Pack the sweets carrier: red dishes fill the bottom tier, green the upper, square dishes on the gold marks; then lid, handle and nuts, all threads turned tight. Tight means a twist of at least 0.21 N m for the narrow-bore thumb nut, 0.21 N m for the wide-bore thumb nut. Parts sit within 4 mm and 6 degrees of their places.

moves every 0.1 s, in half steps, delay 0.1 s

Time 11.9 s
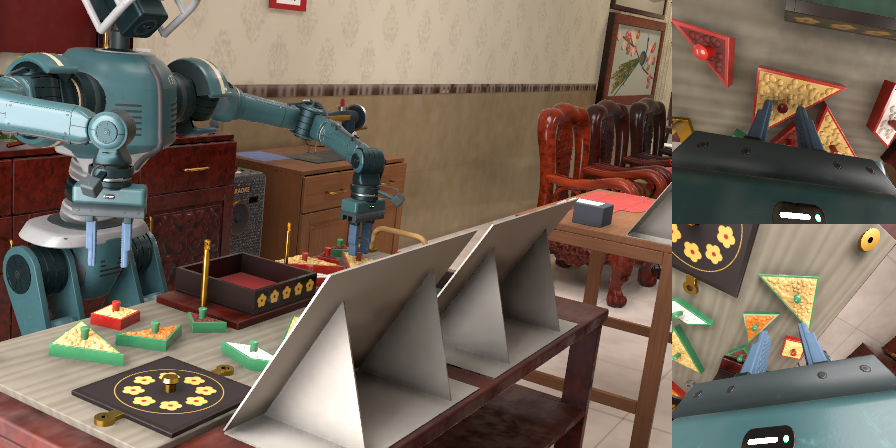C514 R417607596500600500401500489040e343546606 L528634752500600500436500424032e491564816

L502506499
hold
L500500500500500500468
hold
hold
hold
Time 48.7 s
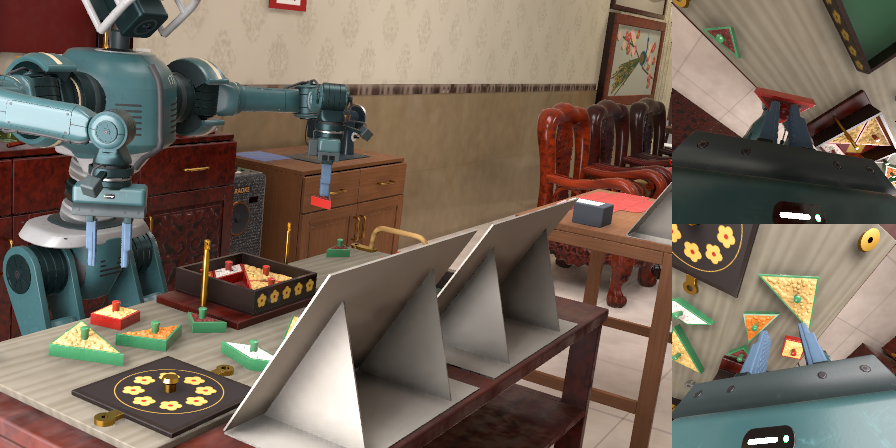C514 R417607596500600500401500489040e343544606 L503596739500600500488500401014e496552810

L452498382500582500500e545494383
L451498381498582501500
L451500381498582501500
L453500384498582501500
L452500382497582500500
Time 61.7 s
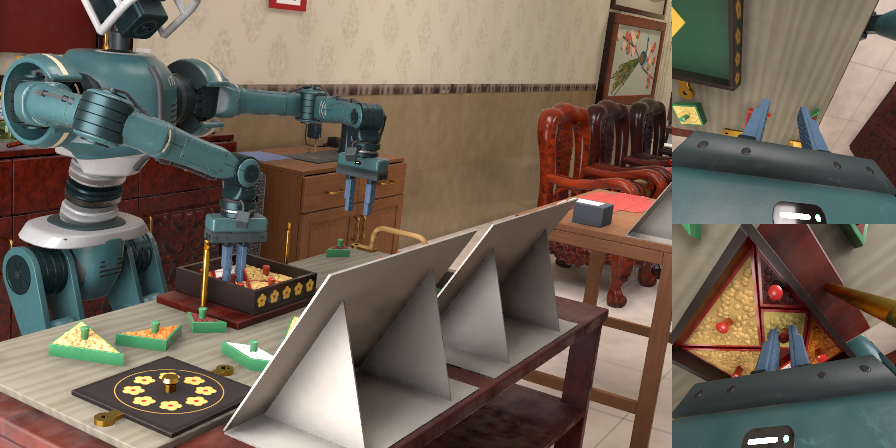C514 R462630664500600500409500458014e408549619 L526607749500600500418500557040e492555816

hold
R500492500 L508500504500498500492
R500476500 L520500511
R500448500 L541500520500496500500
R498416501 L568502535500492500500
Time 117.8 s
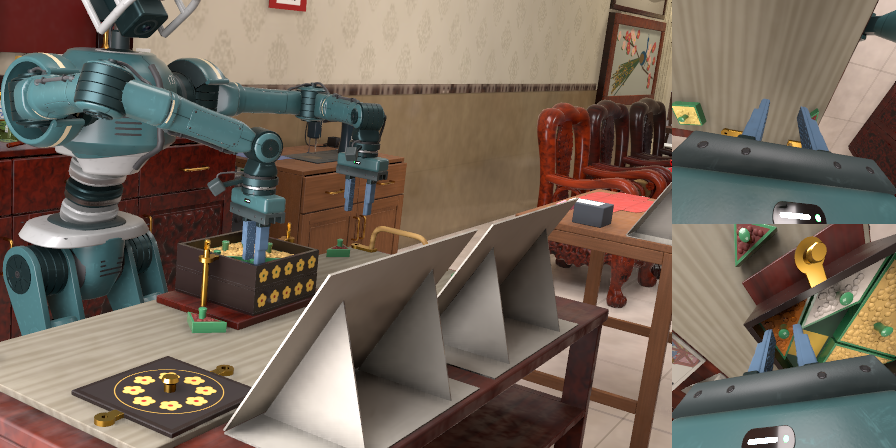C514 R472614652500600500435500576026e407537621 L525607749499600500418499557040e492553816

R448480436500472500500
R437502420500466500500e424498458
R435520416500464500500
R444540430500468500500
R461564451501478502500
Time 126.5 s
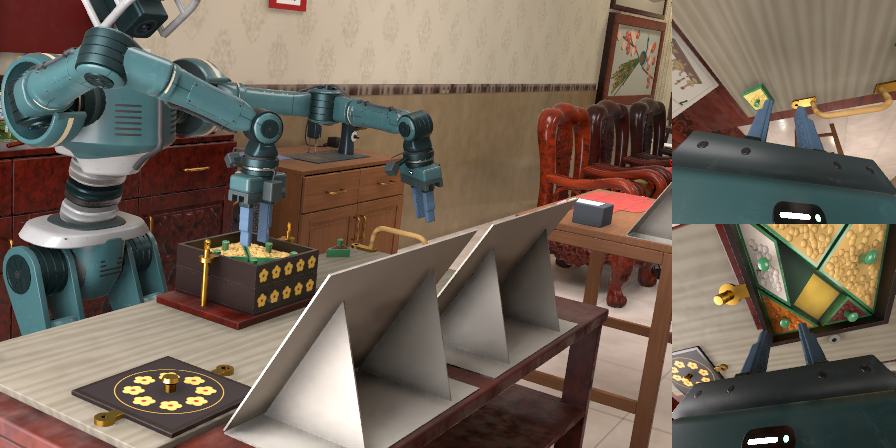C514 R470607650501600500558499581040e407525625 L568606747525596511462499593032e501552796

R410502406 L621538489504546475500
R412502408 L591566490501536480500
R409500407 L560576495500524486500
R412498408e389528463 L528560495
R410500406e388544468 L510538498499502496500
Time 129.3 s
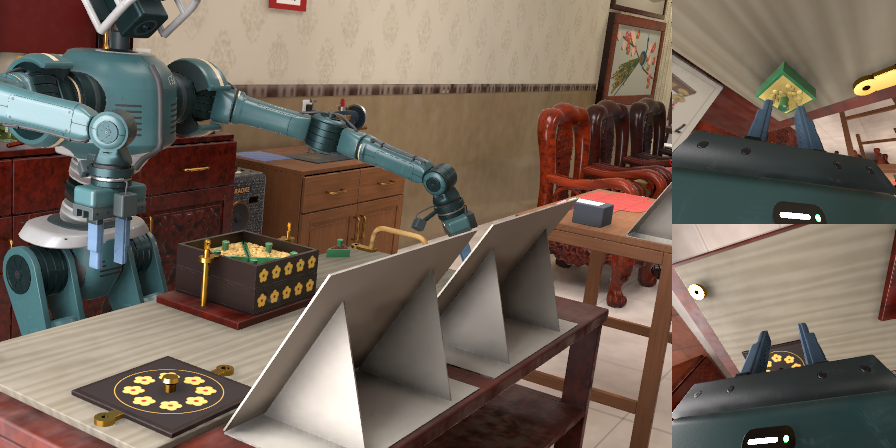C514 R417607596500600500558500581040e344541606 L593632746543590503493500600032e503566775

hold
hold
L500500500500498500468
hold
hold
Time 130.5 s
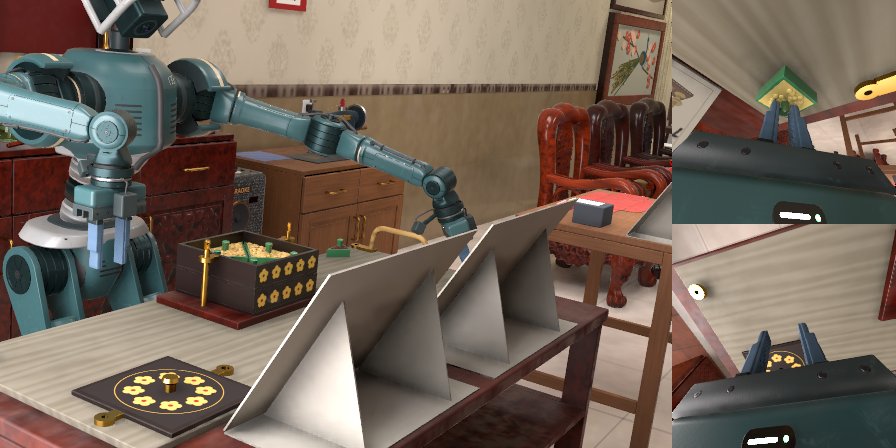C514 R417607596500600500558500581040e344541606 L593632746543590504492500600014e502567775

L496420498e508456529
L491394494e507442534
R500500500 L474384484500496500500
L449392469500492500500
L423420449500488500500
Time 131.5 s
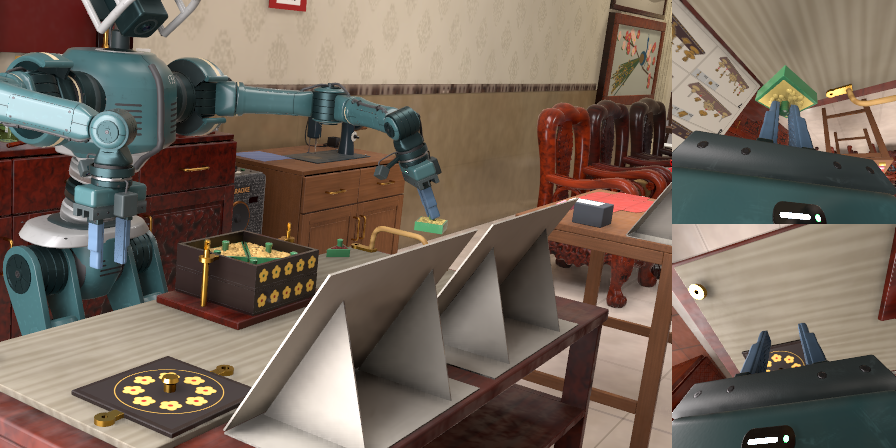C514 R417606596500600500558500581040e344540606 L563600726543590511476500597014e503550786

L390502426501482502500e503496452
L390502426501482502500
L390502426501482502500
L391500427500484503500
L391500427498484501500
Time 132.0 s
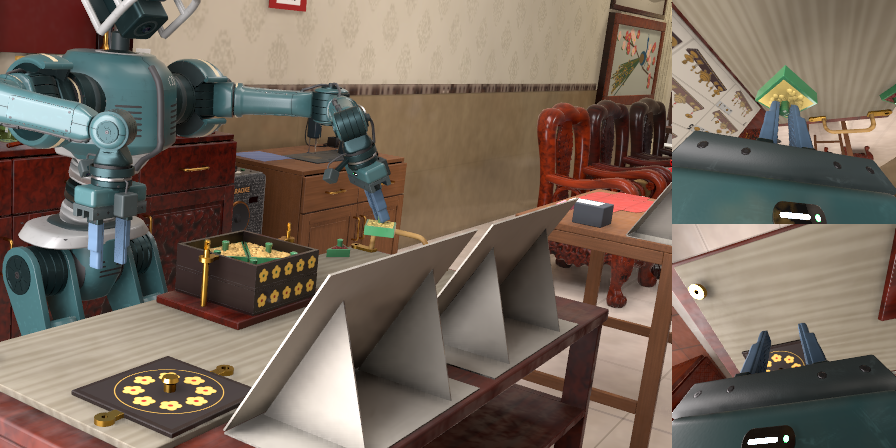C514 R417607596500600500558500581040e344541606 L534600706540590518460500592014e504549773

L391500427500482500500e485488413
L389502428501482502500e478464408
L389500428501482502500e468452405
L392500429500482500500e459462402
L395502429500484500500e450468403
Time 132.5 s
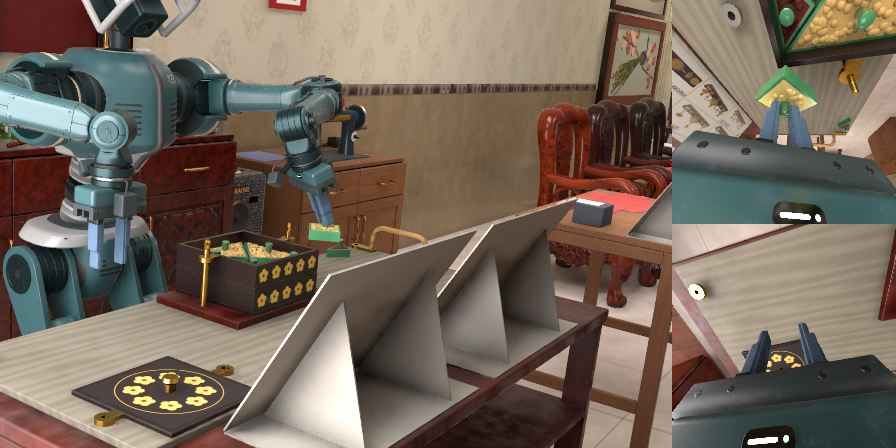C514 R417607596500600500558500581040e344540606 L504600686537590524446500584014e499544749

L396504431500484500500e444482405
L405506437500484500500e442490416
L429514454498490501500e452490438
L459516473498494501500
L485508489
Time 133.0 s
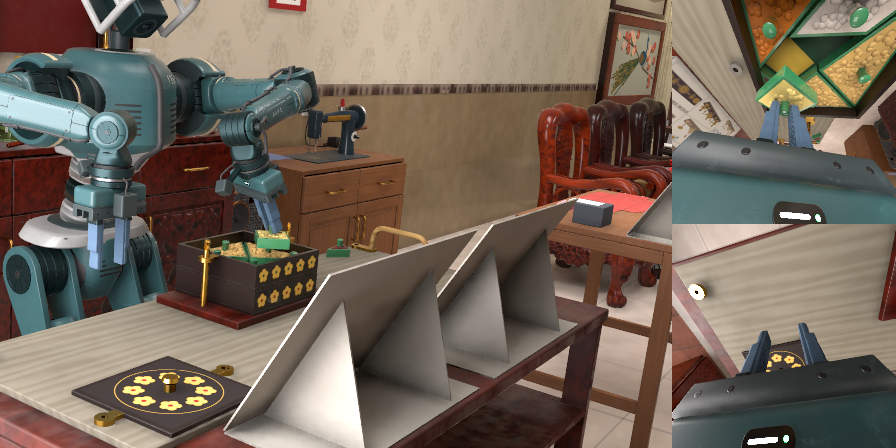C514 R417607596500600500558500581040e344541606 L481603670534590528436500577014e485539726

L495504496
hold
hold
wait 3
L502506499
L502514499
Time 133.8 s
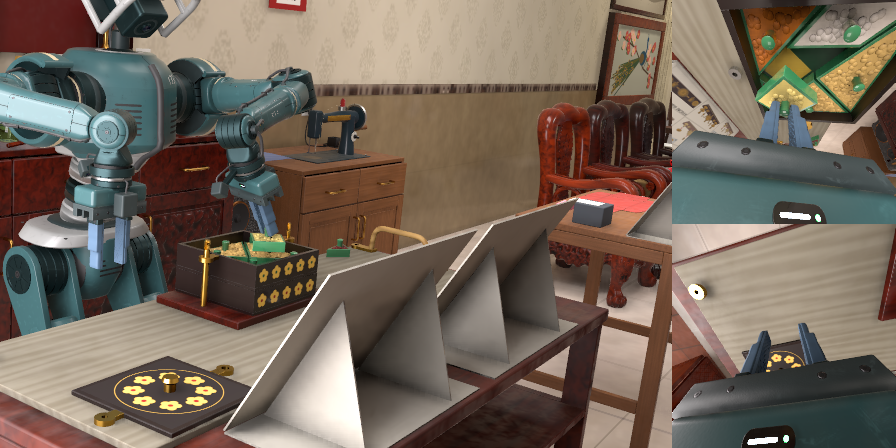C514 R417607596500600500558500581040e344541606 L480604669533590528435500576014e483539724

L500524497
L500530497
L500528497
L500524500
L500524500
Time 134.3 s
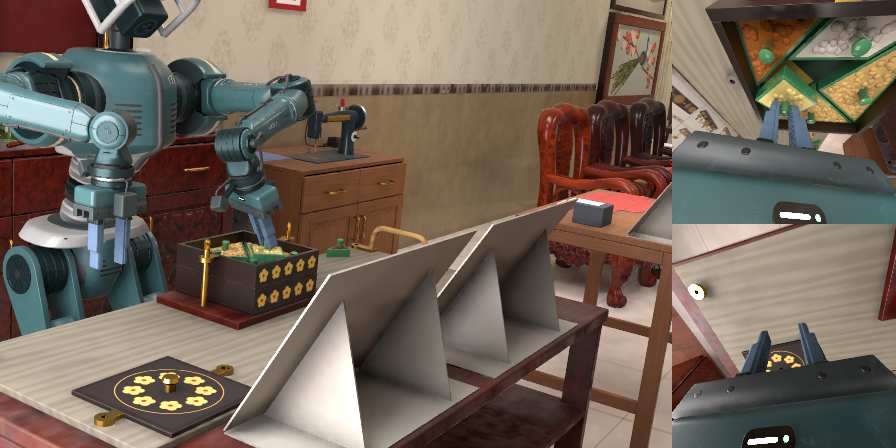C514 R417607596500600500558500581040e344541606 L480610668533590528435500576014e483543723

L502524499
L502522499
L500518500
L500508500
hold
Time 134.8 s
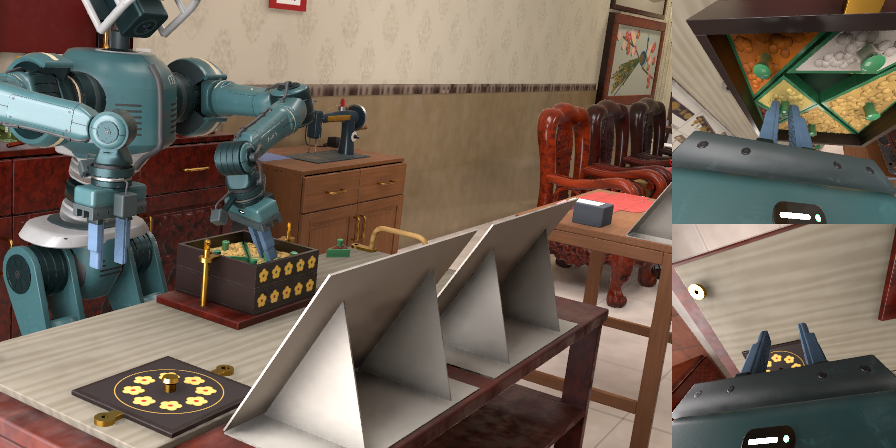C514 R417607596500600500558500581040e344541606 L480616668533590528435500576014e483547722

hold
L500502500500500500512
hold
hold
hold
L500498500
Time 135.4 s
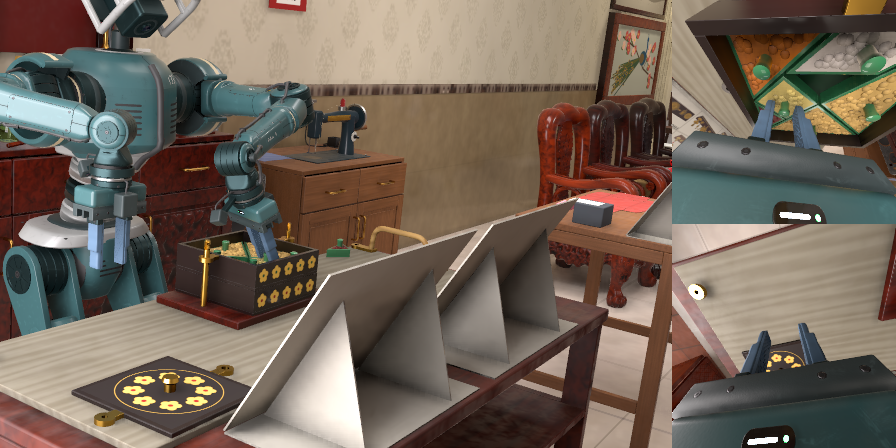C514 R417607596500600500558500581040e344541606 L480616668533590528435500576026e483547722

L499484498
L497464500
L500438510e506460513
L505422528500502503506e519448531
L518434561495502506500e545452568
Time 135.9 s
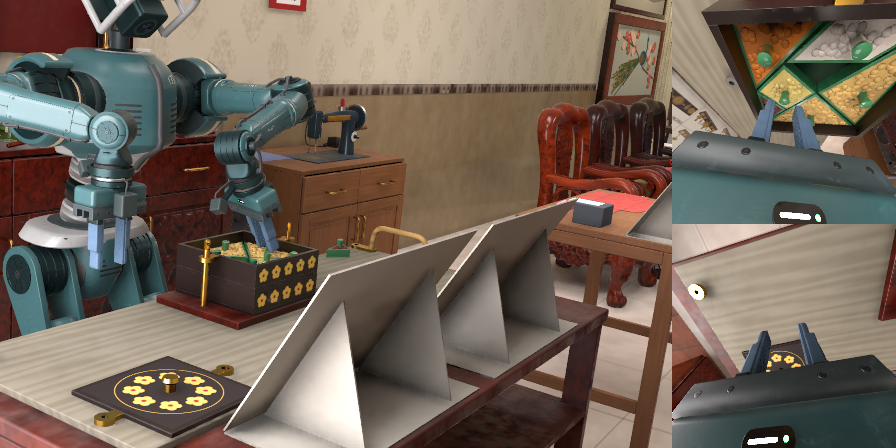C514 R417607596500600500558500581040e344541606 L480609669533590528436500576026e483543723

L530462592494502509500e562468600
L537486609492502510500e563482619
L538496615492502510500
L541502618494502512500
L541502615494504512500
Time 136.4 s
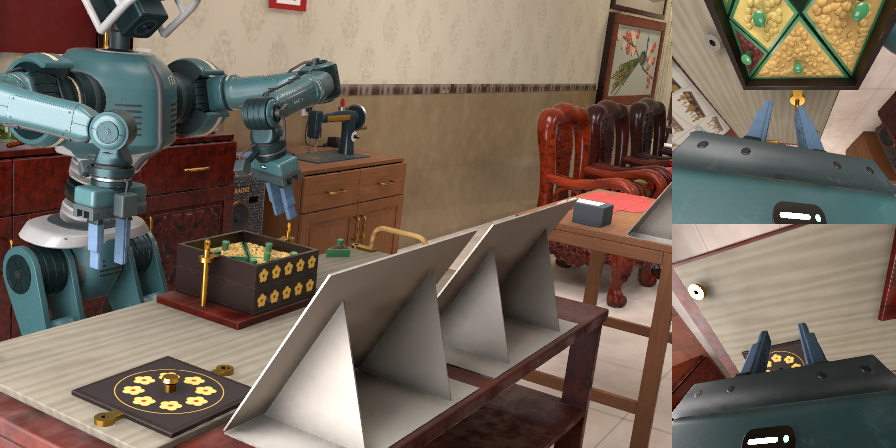C514 R417607596500600500558500581040e344541606 L487599692527594521437501578032e498535750

L539502616494504512500
L541502618494502512500e504510649
L540502613492502510500e488514647
L541502615492502510500e472518646
L540500613495502511500
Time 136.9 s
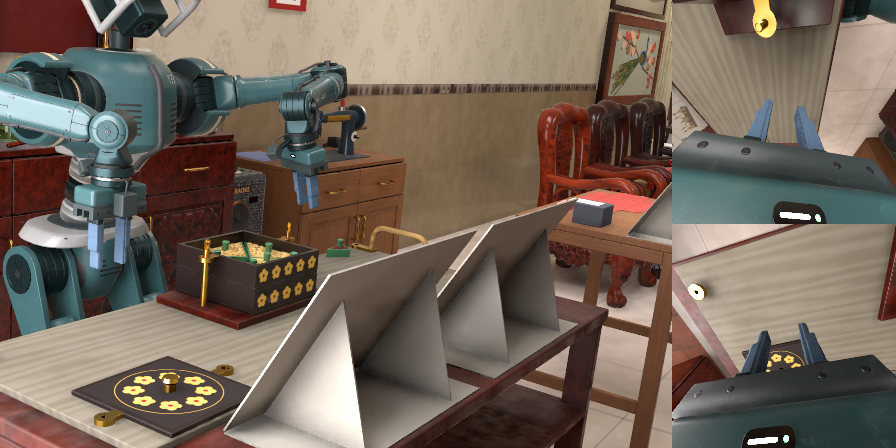C514 R417607596500600500558500581040e344540606 L498599724518597513440500580032e501538790

L540500613495502511500
L541500615492504510500
L541502615492504510500
L540504613494502509500
L540512611495502511500
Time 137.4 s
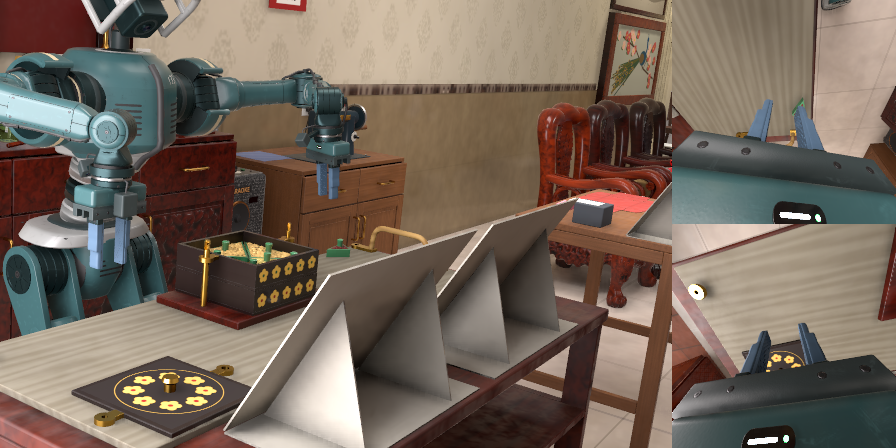C514 R417607596500600500558500581040e344541606 L509599755509599506442500582032e486546825

L538536603495502511500
L533562589494502509500
L522586563496502505500
L513596537
L506580515500500500500
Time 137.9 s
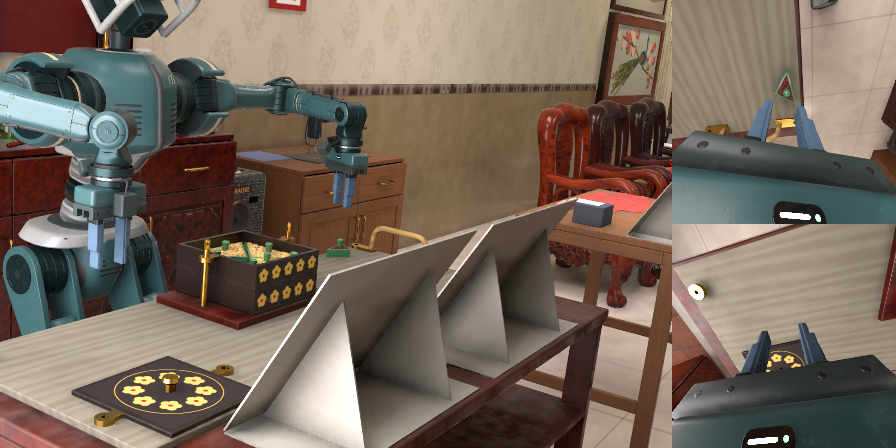C514 R417607596500600500558500581040e344541606 L518612780500600500444500583032e471553839

L502550503
L500522500
L499506498
L499500498
hold
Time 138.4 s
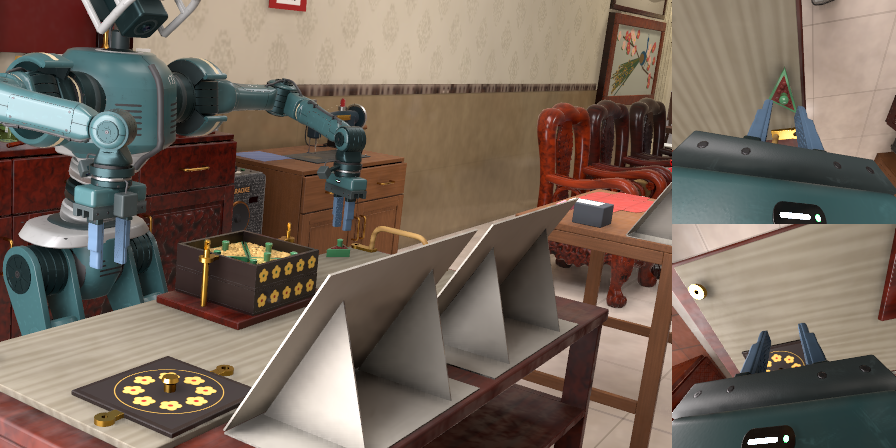C514 R417607596500600500558500581040e344541606 L518624783500600500444500583032e471553839

hold
L500510500
L500522500
L500534500
L498540501
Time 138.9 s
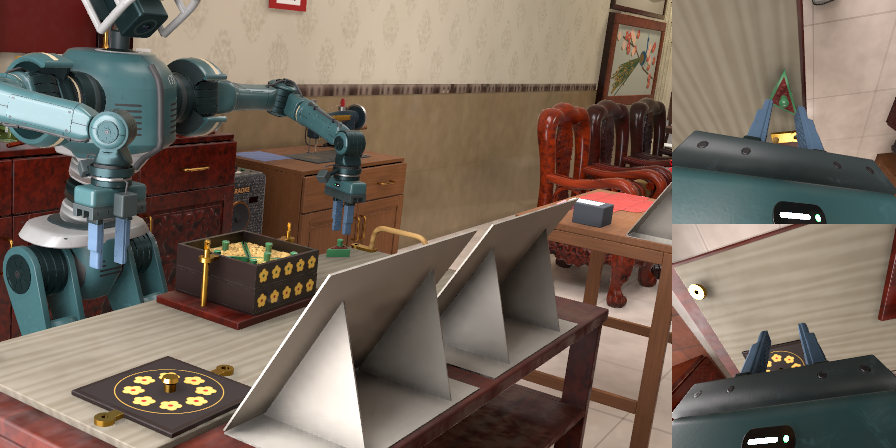C514 R417607596500600500558500581040e344541606 L518629782500600500444500583032e472553838

L498538501
L500526500
L500514500498500501500
hold
hold
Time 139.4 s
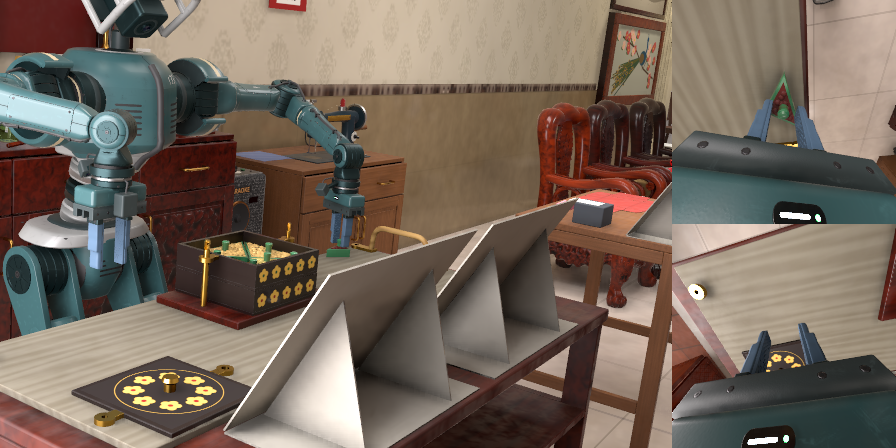C514 R417607596500600500558500581040e344541606 L518635783500600500444500583032e473553837

L500500500500500500468
hold
hold
hold
hold
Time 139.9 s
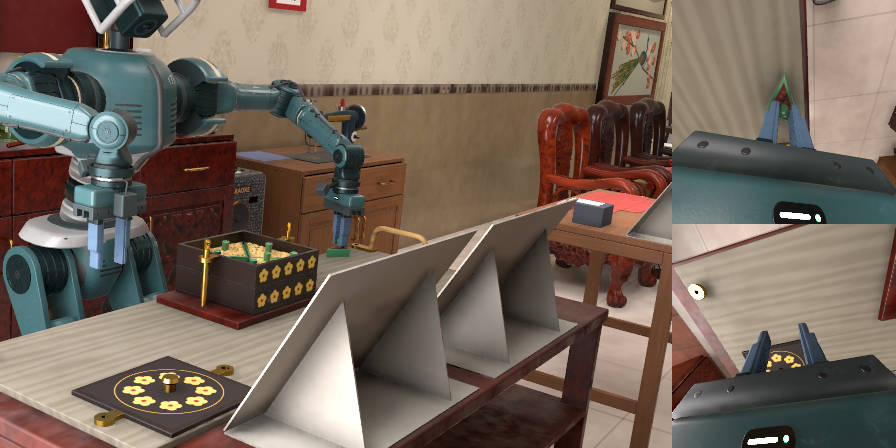C514 R417607596500600500558500581040e344541606 L518635783500600500444500583014e473553837

hold
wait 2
L500480500
L500456500
L500420500
L500390497502500499500
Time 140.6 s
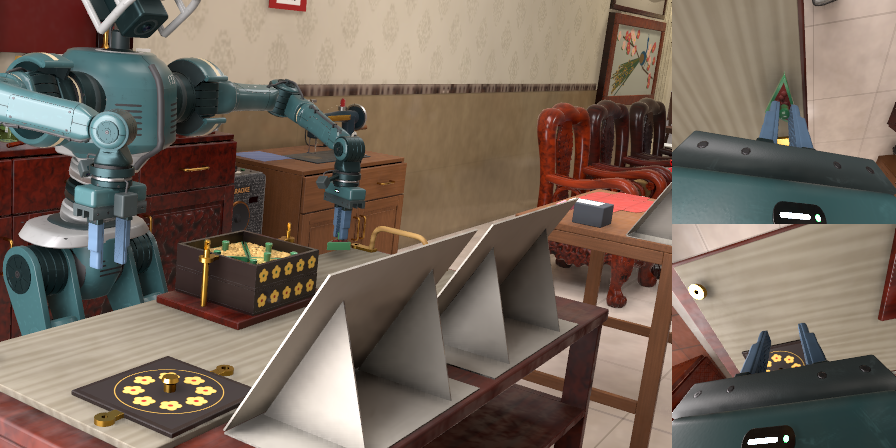C514 R417607596500600500558500581040e344541606 L518628783500600500444500583014e472553838

L494374487502496499500
L486376473501490502500
L473398443501480502500
L459426414501470502500
Re501500502 L449456392501462502500e561472448
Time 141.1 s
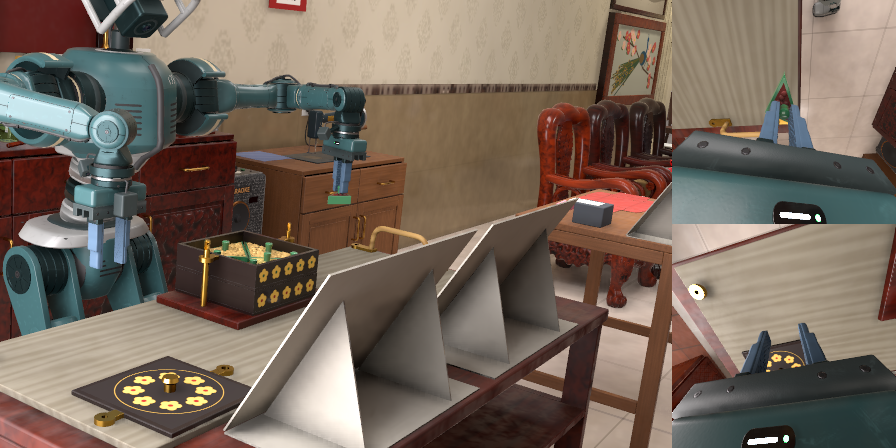C514 R417607596500600500558500581040e344541606 L514598773500600500435500576014e473552838

L446482384500458500500e565464435
L444494381500456500500e567460422
L443500379498456501500e566466410
L442502377498456501500e563464395
L443502379498456501500e555464386
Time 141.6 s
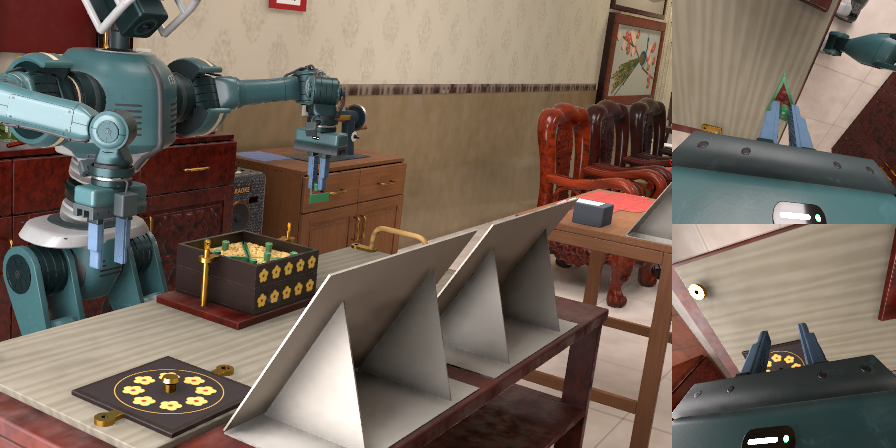C514 R417607596500600500558500581040e344540606 L500594742500600501411500546014e490543819

L443500379498456501500
L444500378498456501500
L444502378498458501500
L443502376498456501500e511476361
L443500376498456501500e497478363
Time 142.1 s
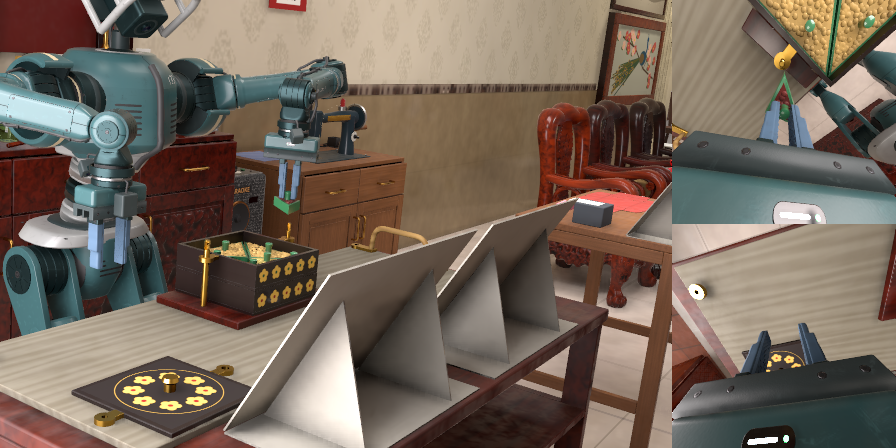C514 R417607596500600500558500581040e344541606 L484594709500600501400500507014e501535785

L445500375500456500500e485484362
L446508377497458500500e475494369
L445518380497458500500e466506375
L451542395498462501500e464522389
L462564417498470501500e468532412
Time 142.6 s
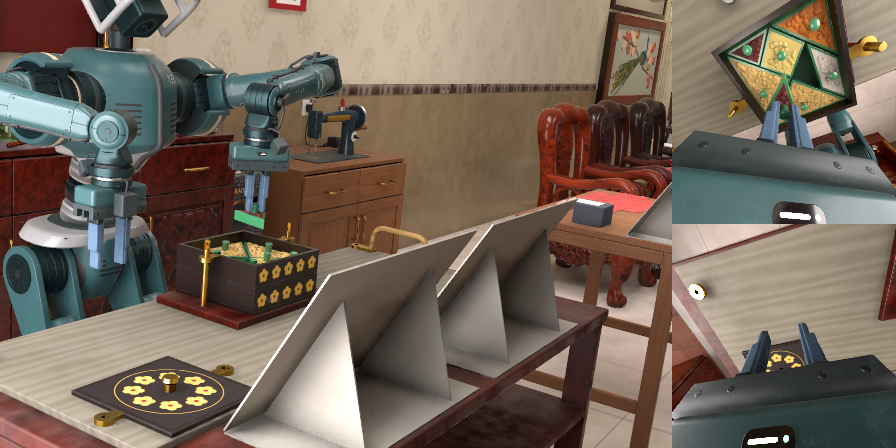C514 R417607596500600500558500581040e344540606 L470597677500600501405500468014e497531749

L480564450497482500500
L494550480
L499528496
hold
hold
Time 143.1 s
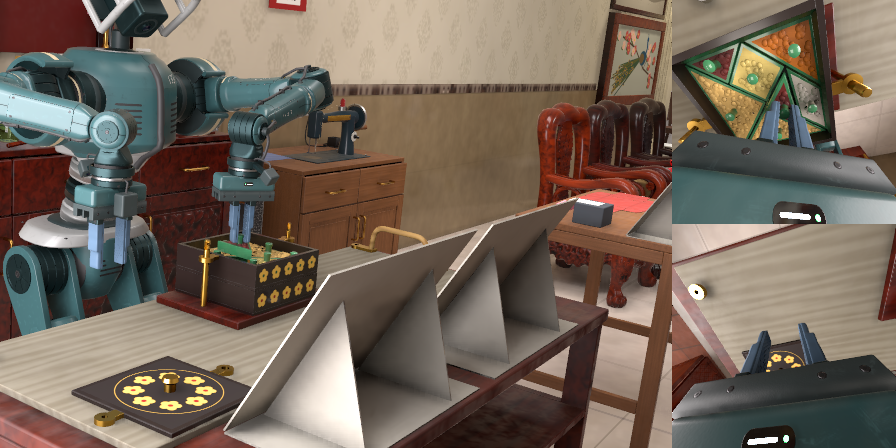C514 R417607596500600500558500581040e344540606 L466609668500600500409500458014e492538736

L500500500
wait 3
L502504499
L502510499
L502514499
L502518499
L499522498
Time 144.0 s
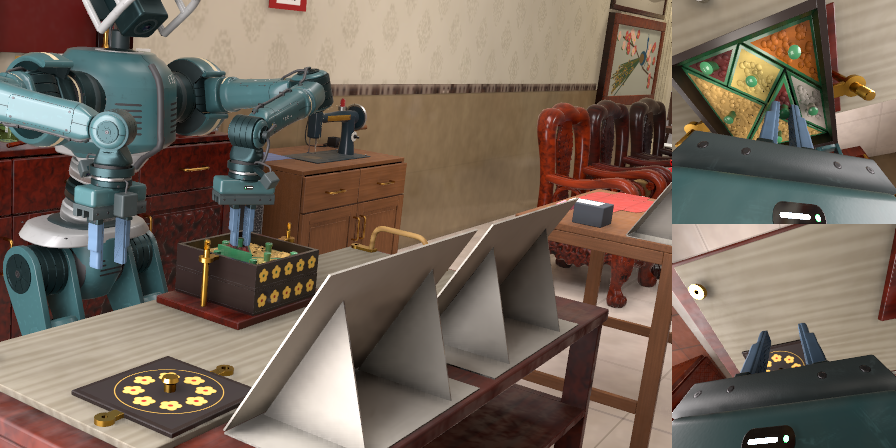C514 R417607596500600500558500581040e344540606 L466611668500600500409500458014e492539736

L497522500
L499520498
L500516500
hold
hold
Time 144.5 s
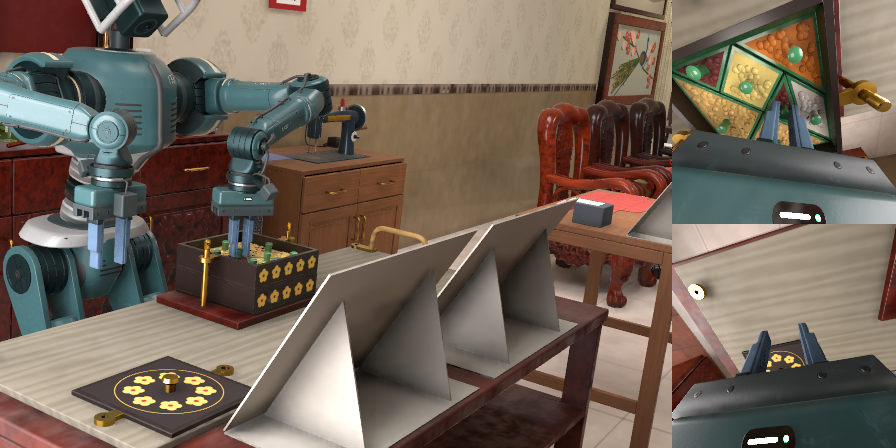C514 R417607596500600500558500581040e344540606 L466617668500600500409500458014e492543735

hold
L500502500501500502512
hold
hold
hold
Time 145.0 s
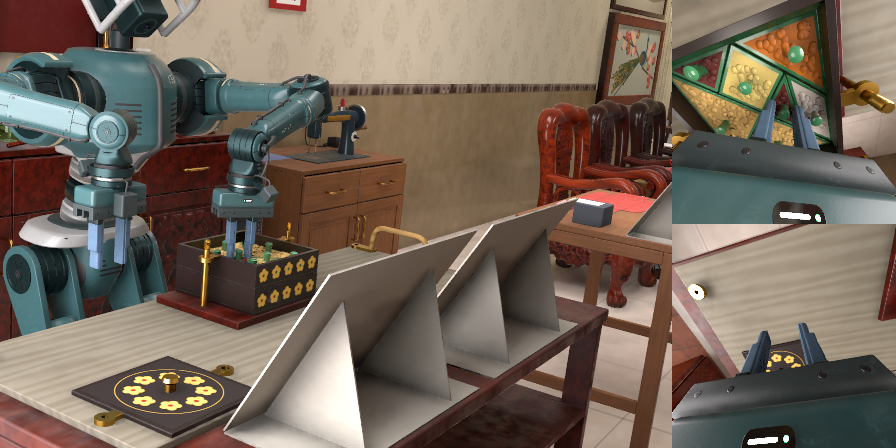C514 R417607596500600500558500581040e344540606 L466617668500600500409500458026e492543735

R506500491499500498503 L500490500
R518500477498500497500 L500474500
R537500455494500492500 L507450507
R558500426492498489500 L518426522e509456530
R576498406491498484500 L536428548500500500514e520454557
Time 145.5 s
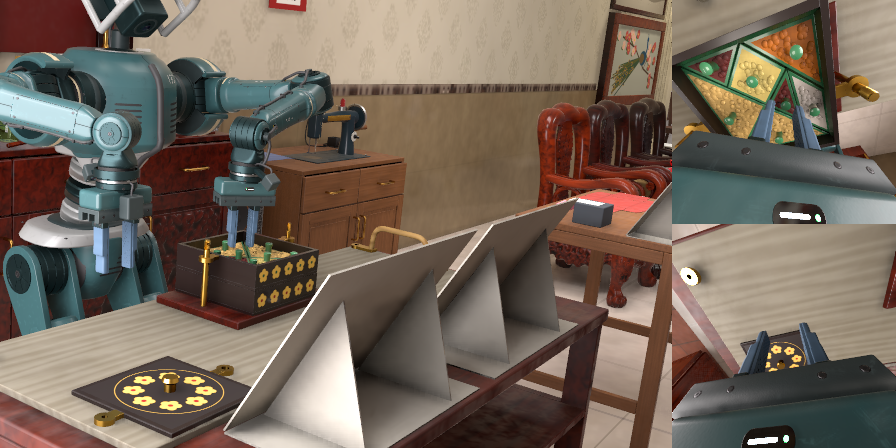C514 R422607589504600497558500581043e347540606 L467609669500600500409500458026e493540737

R585500397489498481500 L554452574e533470589
R583510396487500482500 L570480593e536488604
R582526397487500482500 L574494600e532498612
R570552412489500484500 L575500601e524504615
R550582436490500490500 L575500601e514506615
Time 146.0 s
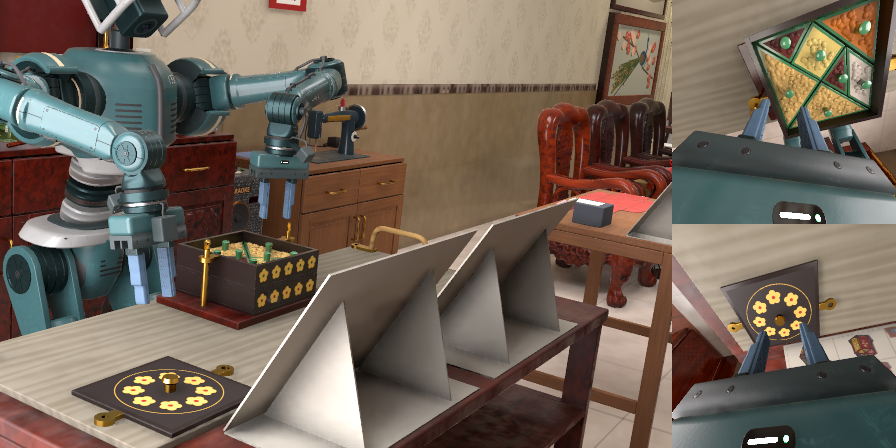C514 R443610562518598488557499582043e367542604 L483600691500600500409499458040e500534760

R529588461493500493500 L576500603e505510616
R513568484 L575500601e497512614
R504540495 L574500600500500500500e489514603
L574500599e482516600
L575500601e476518595
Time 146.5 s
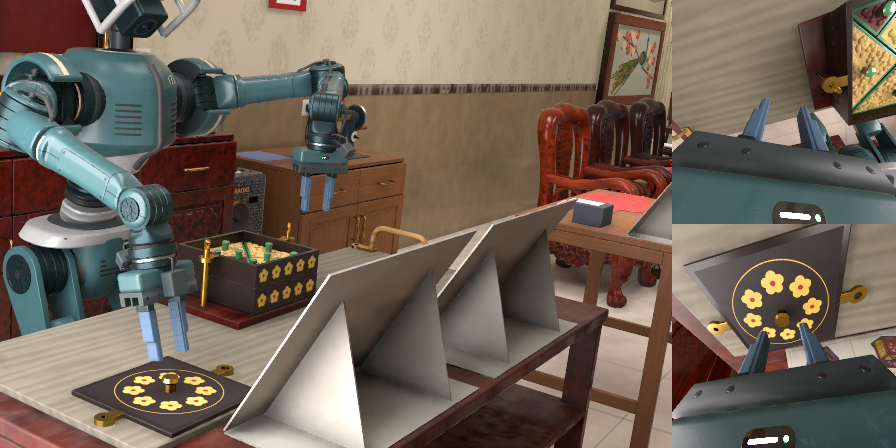C514 R449627555522596484557500582043e379552606 L505600721499600499409499458040e500537796

L575502601e472516585
L573506598
L570514590
L556522573
L532528543
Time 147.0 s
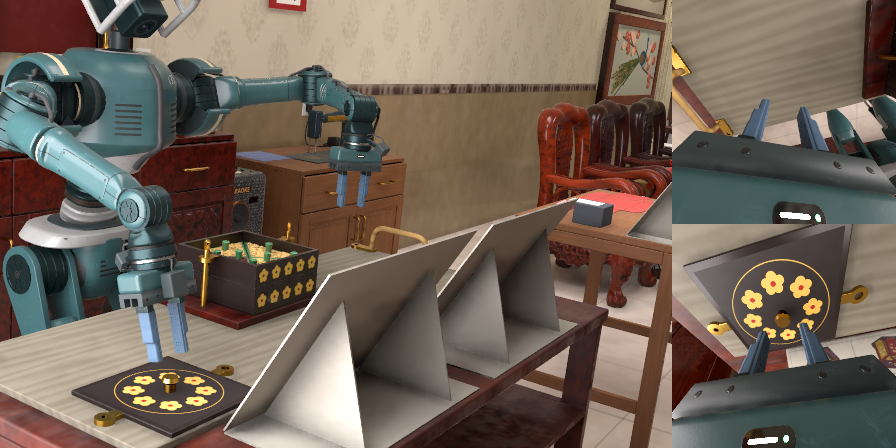C514 R449627555522596484557500582043e378552606 L523603745499600499409499458040e494542813

L515524519
L505512504
hold
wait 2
L500500500
R500508500
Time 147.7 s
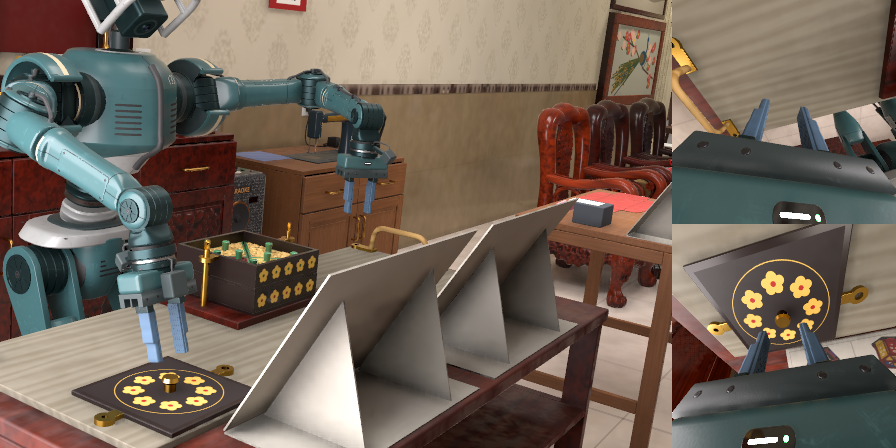C514 R449627555522596484557500582043e378552606 L525607749500600500409500458040e492544816

R500518500
R503530498500498500500
R508540497
R508542497
R507534495
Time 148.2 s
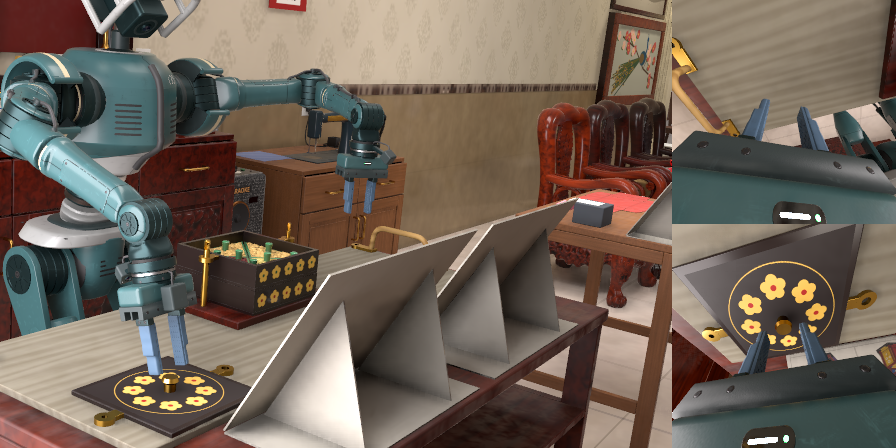C514 R449633554522596484556500583043e381556606 L525606749500600500409500458040e492544816

R505520497
R502510499
hold
hold
R500500500500500500460
R500500500500500500460
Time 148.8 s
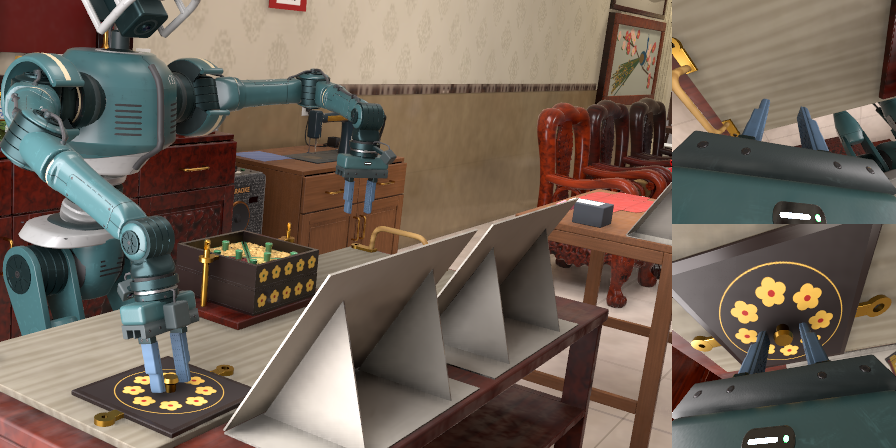C514 R450638554522596484556500583043e384559607 L525606749500600500409500458040e492544816

R500500500500500500460
R500500500500500500467
hold
hold
hold
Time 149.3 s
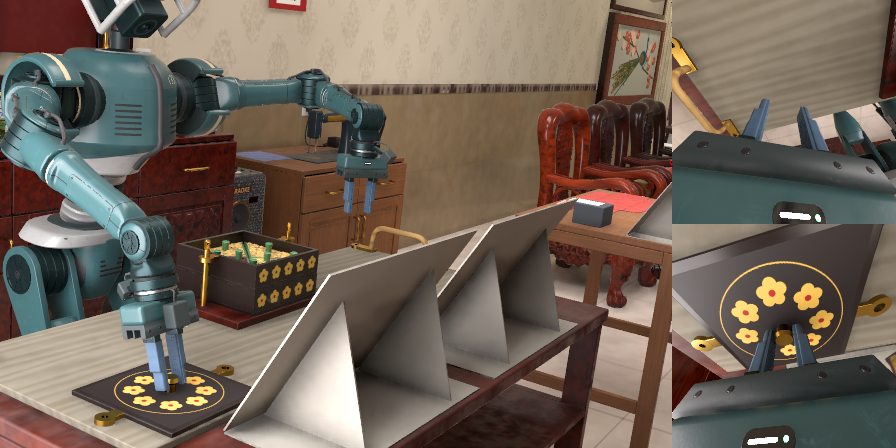C514 R450638554522596484556500583025e384559607 L525606749500600500409500458040e492544816

hold
R500482500
R500460500
R500422500
R500392500
R501376509500494500500
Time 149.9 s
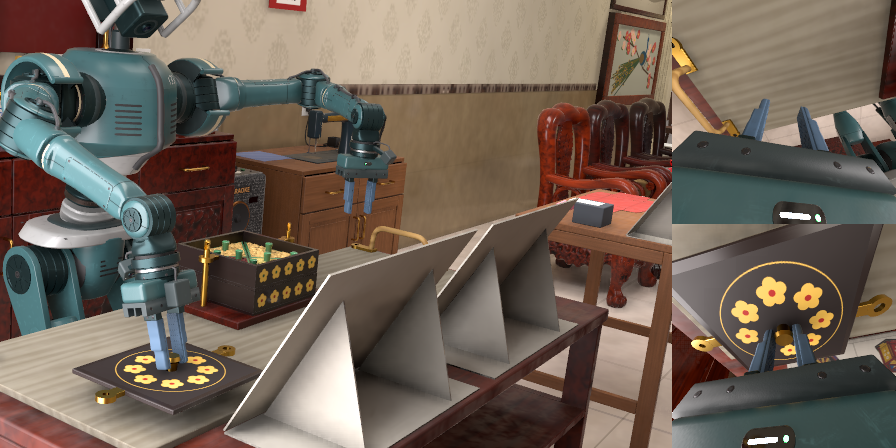C514 R450627554522596484556500583025e381555606 L526607749500600500409500458040e492544816

R503376522500484500500
R509394552500462500500
R515412582500440500500e466456500
R519444608500422500500e468470500
R521470624500412500500e482488498
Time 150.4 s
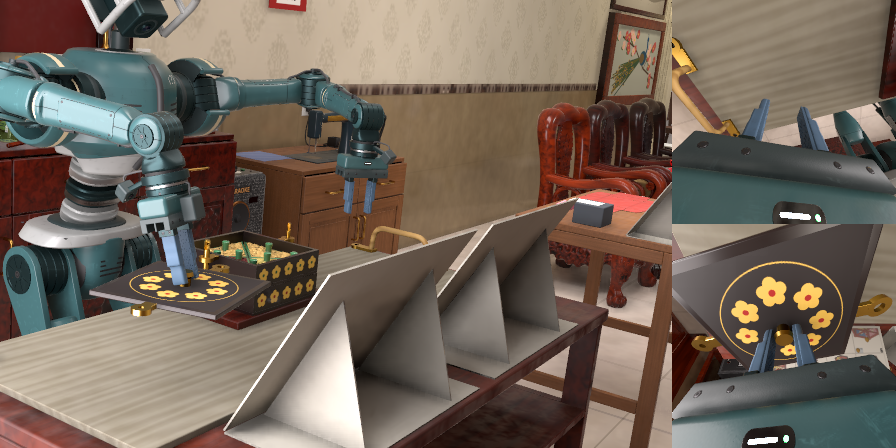C514 R453599567526596492526501597025e373541605 L525606749500600500409500458040e492544816

R521490632500406500500e492500499
R521496632502404499500e506500501
R519500636502402499500
R518498631500406500500
R519498633500404500500
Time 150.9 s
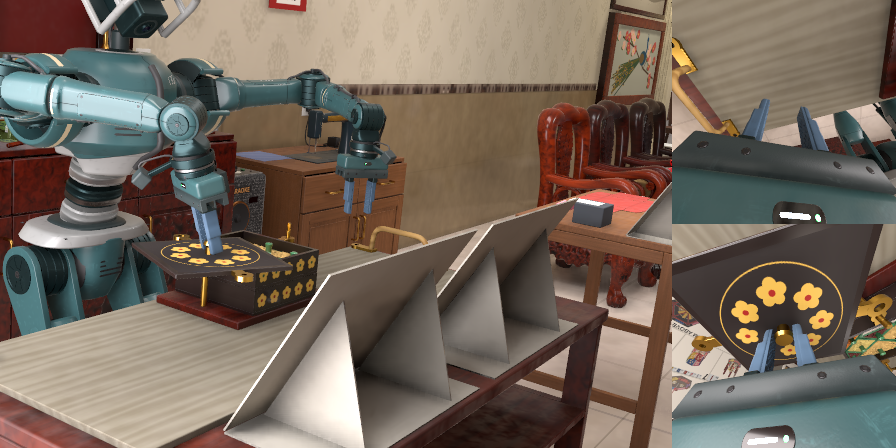C514 R459597602523596515442501582025e371539605 L525607749500600500409500458040e492544816

R516500632501404502500
R514500629501406502500e562500515
R516500628502406499500e569494522
R516500625502406499500
R515498623500406500500
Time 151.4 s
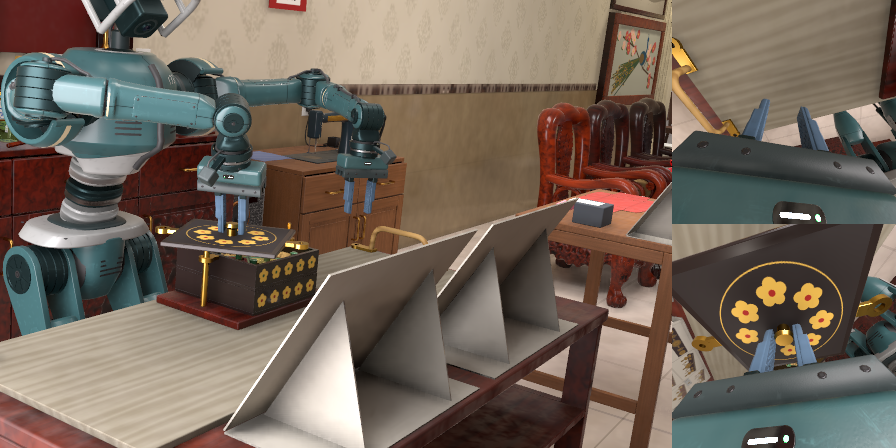C514 R464597640499596527400500496025e391539611 L525607749500600500409500458040e492544816

R516498621500406500500
R515502619500408500500
R513504606500418500500
R513506589502432499500e568498555
R508512560502454499500
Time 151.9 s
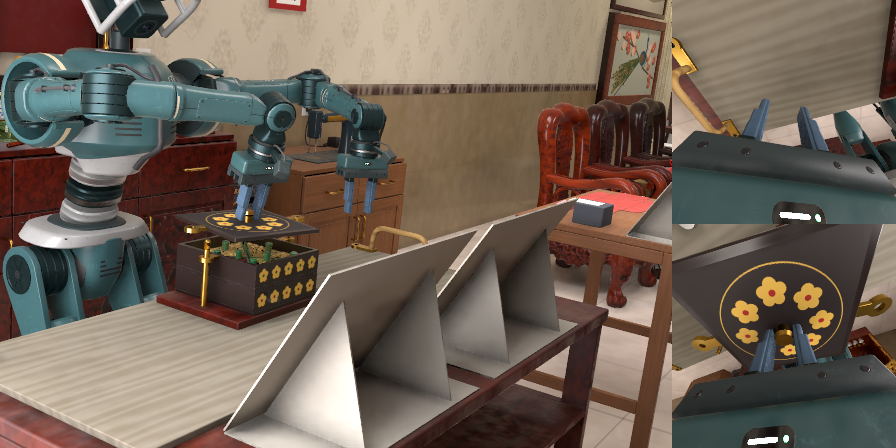C514 R468598670479596518433500426025e413540625 L526606749500600500409500458040e492544816

R504514531502476499500
R502508513500490500500
R502500503500496500500
R500498500
hold
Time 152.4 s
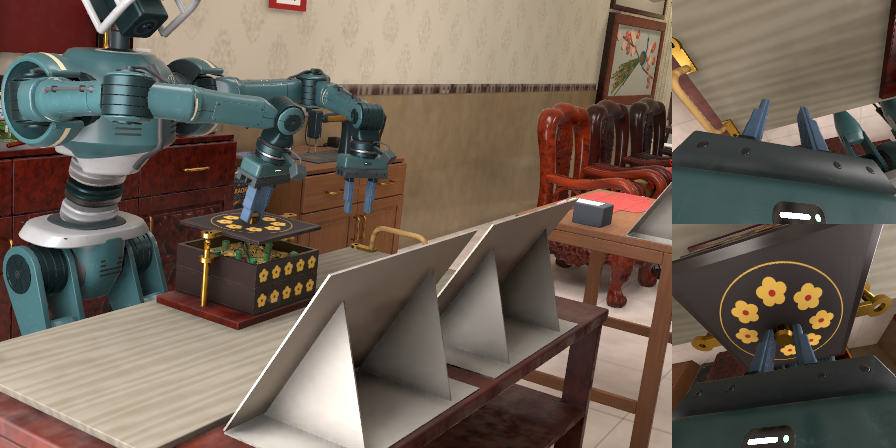C514 R469600674478596516442500418025e416541628 L526607749500600500409500458040e492544816

hold
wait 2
R500502500
R499508498
R499512498
R500512500
